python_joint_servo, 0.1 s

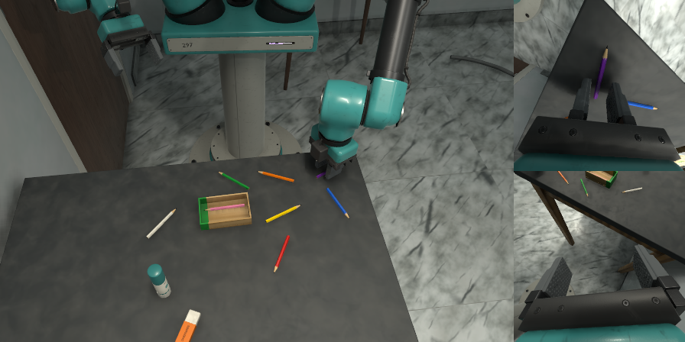R joints 21 18 139 121 30 -12, 451 -233 950, 69 42 -59, 64 -74 22, 94. L joints 4 51 85 152 -46 137, 673 198 827, 0 0 -100, 86 51 0, 26. Camera 1254 27 1564, -61 1 -79, 2 100 -1
right.servo_j([0.368, 0.311, 2.426, 2.105, 0.517, -0.205])
right.gripper.move(0.094)
left.servo_j([0.076, 0.886, 1.490, 2.648, -0.803, 2.384])
left.gripper.move(0.026)

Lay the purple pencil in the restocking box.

left.servo_j([0.081, 0.900, 1.490, 2.642, -0.789, 2.389])
